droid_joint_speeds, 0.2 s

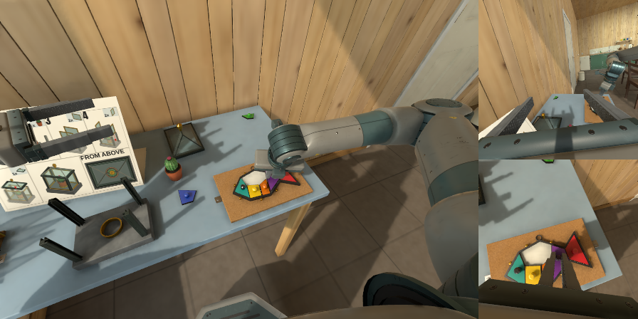R joints 75 47 -92 136 -128 95 106, 509 -225 52, 36 -12 -93, -30 -95 0, 15. L joints 26 54 -9 120 -73 48 -32, 587 215 312, 46 -88 -14, -89 -46 -1, 128. Torso joints 637. Camera 131 -18 600, 64 -16 -75, -24 -97 0

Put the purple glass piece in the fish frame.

[-0.01, 0.01, 0.00, -0.01, -0.01, -0.01, -0.02, 1.00, 0.00, 0.00, 0.00, 0.00, 0.00, 0.00, 0.00, 0.00, 0.000]
